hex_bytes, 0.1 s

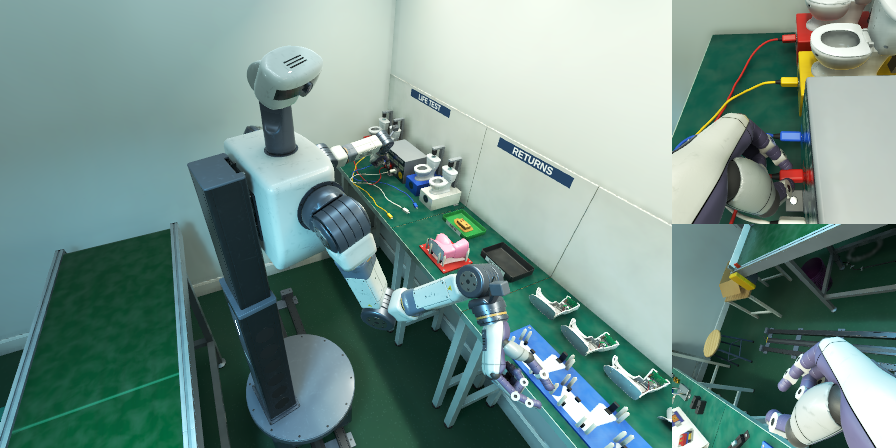R 356 642 302, 73 28 -62, -67 46 -58, 12, tips 15 28 124, 15 66 125, 6 43 74, -10 41 66, -22 39 59. L 229 850 1502, 50 85 16, 64 -24 -73, 0, tips 10 -39 123, 16 -59 125, 7 -45 62, -10 -43 56, -22 -42 51. Base. Camera 894, -1 63 78, 100 2 0

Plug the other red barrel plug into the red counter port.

800800800800800800E03800800800800800800800800800800800800800800800800800800800800800FFF800800800800800800800800800800800800800800800800800800
